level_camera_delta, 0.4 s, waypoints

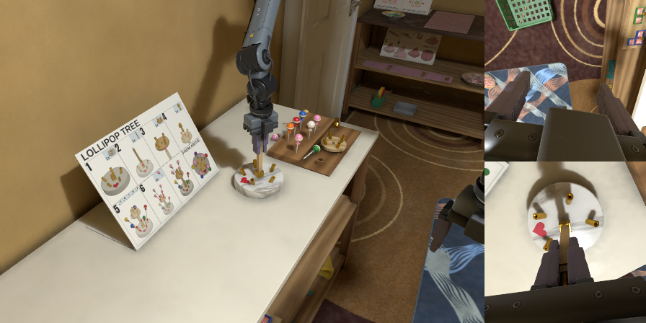R 58 674 1041, 0 100 0, 86 0 50, 13. L 376 506 445, 0 100 0, -68 0 73, 94. Base. Camera 814, 0 57 82, 100 -1 0

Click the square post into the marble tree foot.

R500510501500500500487 L501500500 B500500500
